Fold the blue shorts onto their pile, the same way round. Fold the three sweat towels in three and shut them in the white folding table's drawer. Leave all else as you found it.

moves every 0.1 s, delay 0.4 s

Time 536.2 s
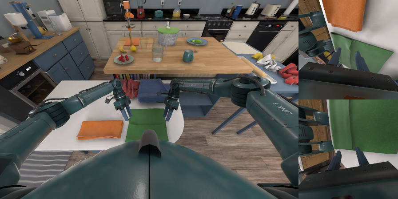C549 R522636331476581447484551585044e576555309 L465636330530579447521549585044e410574298 E500549

R498506520512502493500 L501506518511497509500
R499509520512501493500 L500509519511498509500
R499511519511501493500 L500512518511498509500
R500512518511501493500 L500512518511498508500
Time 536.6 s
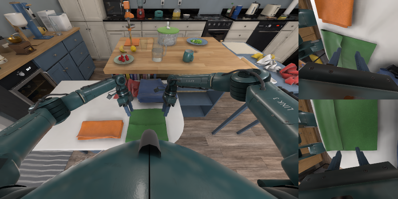C549 R520635340482590461492538592044e573550311 L467635339522590462511536593044e412571300 E500549

R500512517510501494500 L500511516510498507500
R500510515508501494500 L500509513508498507500
R500507510506501496500 L499507510506499505500
R500504507505500497500 L500504507504499503500
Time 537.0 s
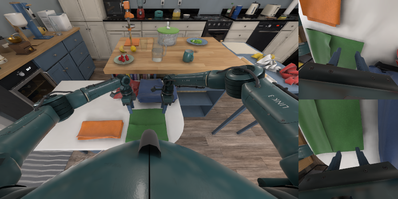C549 R520639349492598479497521598044e567549312 L467640348509597480503520598044e416570302 E500549

hold
L500501501501500501500
hold
hold
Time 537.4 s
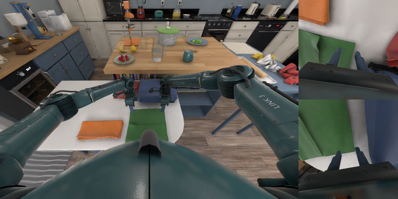C549 R520643354499599489499511599044e563549313 L467643352502599489500511599044e418570303 E500549

R501503500 L500503499
R501507500 L500506499
R502511500 L500511499
R502512500 L500513499
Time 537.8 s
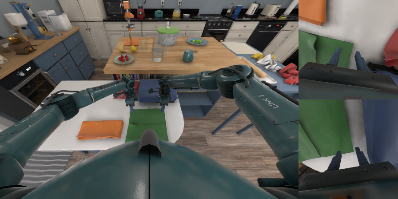C549 R519643355500600491499509600044e563549313 L467643353500600491499509600044e419570303 E500549

R502512500 L500514499
R501511500 L501512499
R501508500 L500509499
R501506500 L500506500e501499501
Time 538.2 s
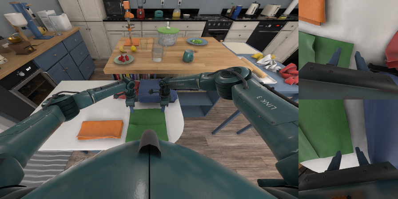C549 R520646355500600491499509600044e562552312 L467646353500600491499509600044e420572302 E500549

hold
R501505499499500500494 L499504500499500500494
L499504499
R501505497499500500490 L499504498499500500489
